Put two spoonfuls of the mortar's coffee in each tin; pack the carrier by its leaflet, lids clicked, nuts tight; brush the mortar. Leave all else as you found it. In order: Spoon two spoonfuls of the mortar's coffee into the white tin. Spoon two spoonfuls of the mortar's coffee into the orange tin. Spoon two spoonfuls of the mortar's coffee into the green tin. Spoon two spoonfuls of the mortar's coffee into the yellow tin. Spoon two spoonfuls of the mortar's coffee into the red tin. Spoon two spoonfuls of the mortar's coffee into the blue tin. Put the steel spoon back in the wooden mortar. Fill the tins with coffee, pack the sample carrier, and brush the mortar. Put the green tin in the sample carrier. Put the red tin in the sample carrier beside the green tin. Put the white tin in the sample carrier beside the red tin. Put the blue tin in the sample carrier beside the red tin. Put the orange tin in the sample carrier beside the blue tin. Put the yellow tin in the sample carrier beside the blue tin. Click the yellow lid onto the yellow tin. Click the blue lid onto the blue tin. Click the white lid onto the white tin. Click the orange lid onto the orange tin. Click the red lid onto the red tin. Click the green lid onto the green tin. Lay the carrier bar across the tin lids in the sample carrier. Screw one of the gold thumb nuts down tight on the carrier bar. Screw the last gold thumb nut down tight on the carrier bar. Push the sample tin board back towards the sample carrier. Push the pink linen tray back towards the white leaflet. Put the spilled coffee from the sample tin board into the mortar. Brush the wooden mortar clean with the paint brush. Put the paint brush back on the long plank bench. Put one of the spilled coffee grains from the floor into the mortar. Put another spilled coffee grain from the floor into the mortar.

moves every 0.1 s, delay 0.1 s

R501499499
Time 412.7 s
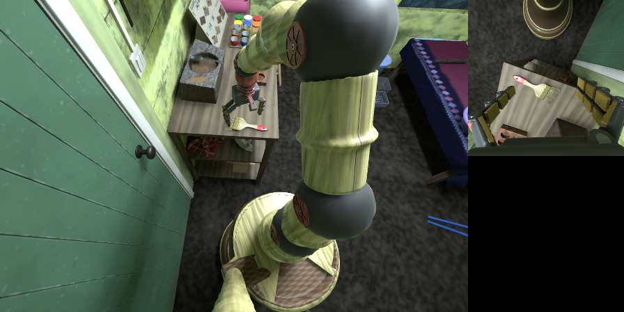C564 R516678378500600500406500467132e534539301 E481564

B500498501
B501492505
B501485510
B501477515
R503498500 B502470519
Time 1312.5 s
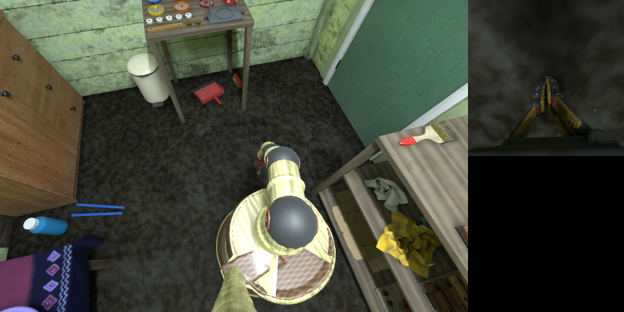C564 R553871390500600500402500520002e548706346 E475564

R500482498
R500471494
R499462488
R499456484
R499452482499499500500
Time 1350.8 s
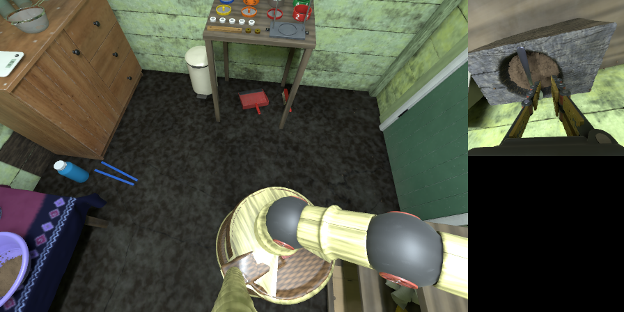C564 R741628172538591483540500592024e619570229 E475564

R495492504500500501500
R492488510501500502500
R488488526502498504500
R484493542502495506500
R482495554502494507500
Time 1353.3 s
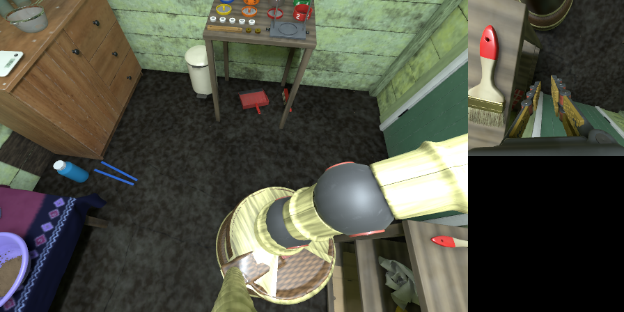C564 R683671287500600499480501598024e594547274 E475564

R464537537501490500500
R464538536501491500500
R465539535501491500500
R466541534501490500500
R467542533501490500500
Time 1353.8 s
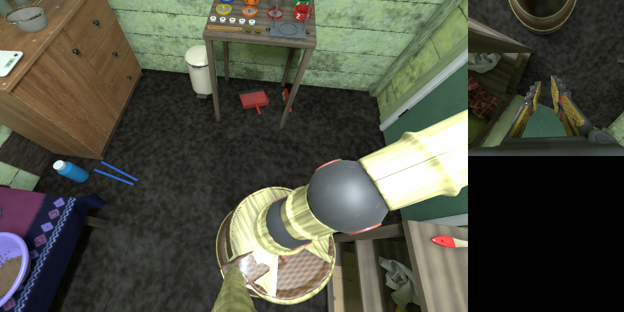C564 R662695309500600499461501592024e593552286 E475564

R468543533501490500500
R469544533501490501500
R471546533501490501500
R474547533501490500500
R474547533501490500500
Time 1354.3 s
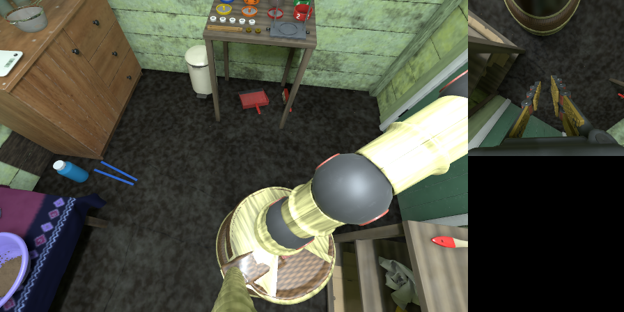C564 R645720327499600499444500583024e598564301 E475564

R474547532501490500500
R474548530502491500500
R474550529502491500500
R474550527502491499500
R473551525501491499500
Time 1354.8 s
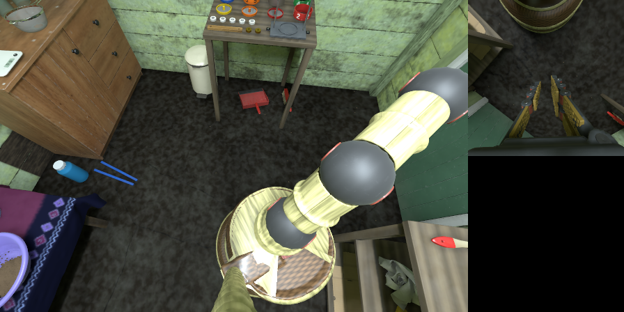C564 R631748344499600499430500572024e601584320 E475564

R474551524501491500500
R474553523502492500500
R474554520502493500500
R475554518501493500500
R477555517501493500500
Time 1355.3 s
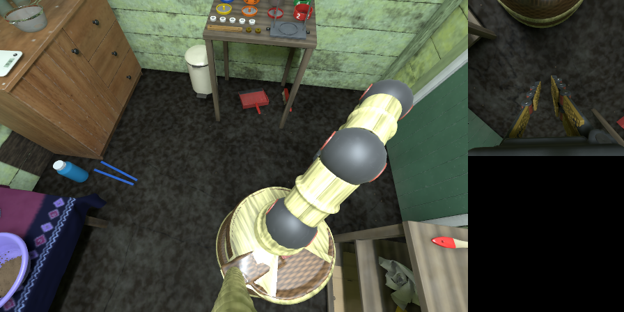C564 R617778356499600499420500560024e598610337 E475564

R479557515502494500500
R483559513502495500500
R488560513501496500500
R496560516501497499500
R503559518
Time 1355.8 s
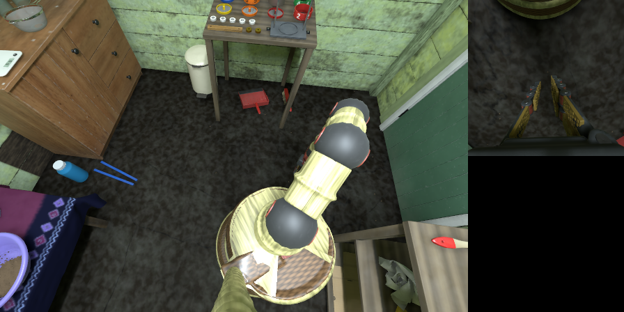C564 R608810364499600499415500552024e594642346 E475564

R509558520
R512557521502500500500
R512553520
R510546516
R507533510
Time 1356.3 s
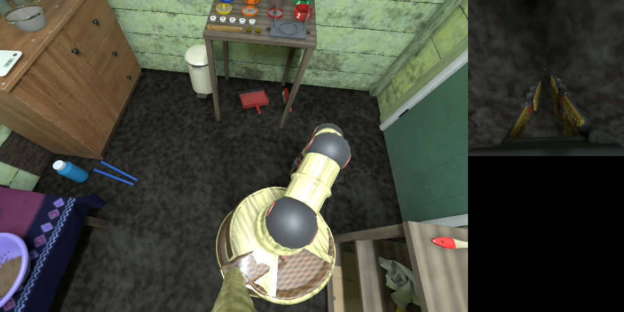C564 R612842374499600499414500551024e592677344 E475564

R504520505
R503508503
hold
hold
hold
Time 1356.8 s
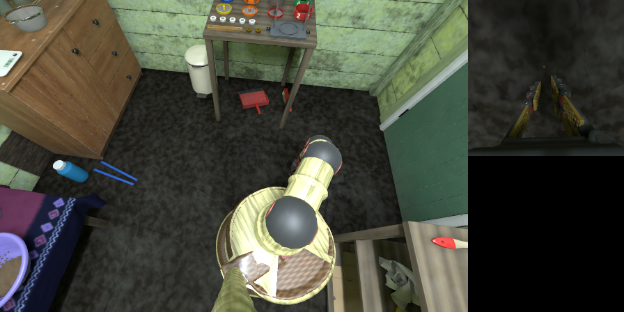C564 R613850376499600500414500551024e591684343 E475564

hold
hold
R500498499
R501498499
hold
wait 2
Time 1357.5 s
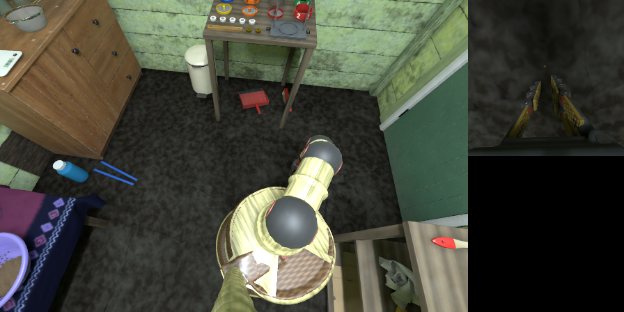C564 R614850376500600500414500551024e591684342 E475564

R498505496
R497514493
R495528487
R494535485
R494531487
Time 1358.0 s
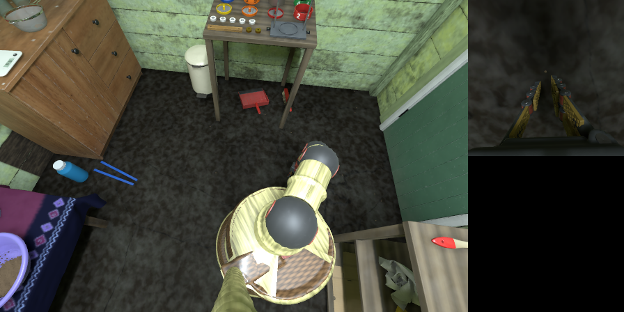C564 R612861371499600499414500551024e589696338 E475564

R498520496
R500513500
R499510499
R500505499
hold
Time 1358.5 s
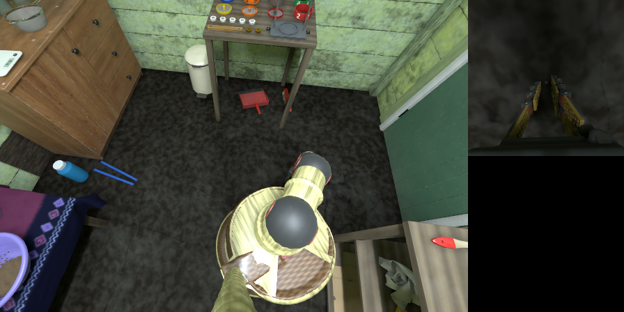C564 R611869371500600500414500551024e586705334 E475564

hold
R499501499500500500490
R499501499500500500490
R499501499500500500490
hold
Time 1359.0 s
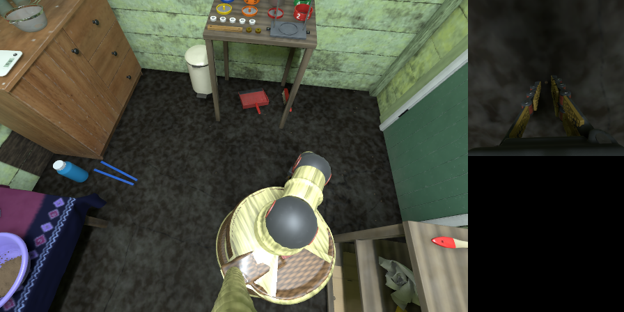C564 R611869371500600500414500551024e586705334 E475564

hold
Re505502504
R499501499500500501490e503501504
R500501499500500500492e502502502
hold
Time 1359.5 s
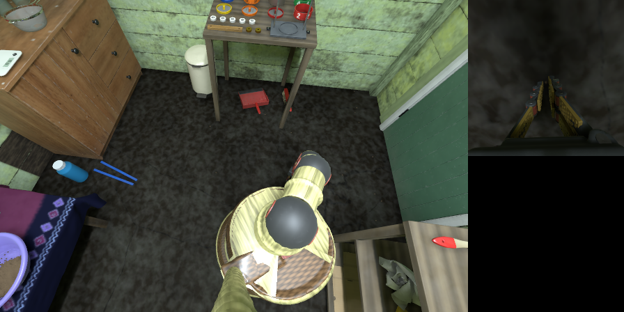C564 R611868370500600500414500551005e587703336 E475564

R499500500
R499498500
R500492500
R499484501
R492473507501498500500
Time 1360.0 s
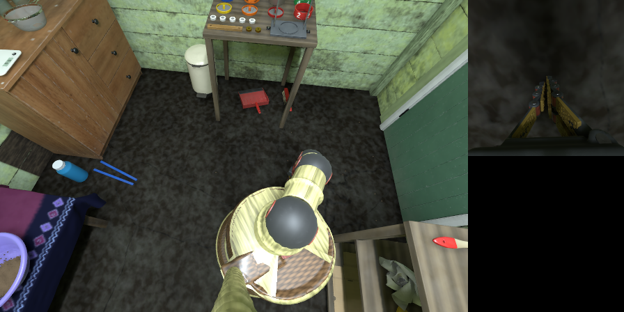C564 R611866370500600500414500551003e588700337 E475564

R481468512500495500500
R465475521500491500500
R452487526499488501500
R449496524499488501500
R455497521500489501500
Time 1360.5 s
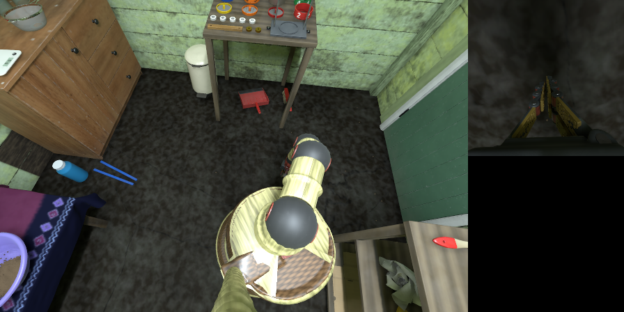C564 R595856380500600500408500538003e581688347 E475564

R467498514500492501500
R479498509501495501500
R490499504
hold
R500498500500500500500
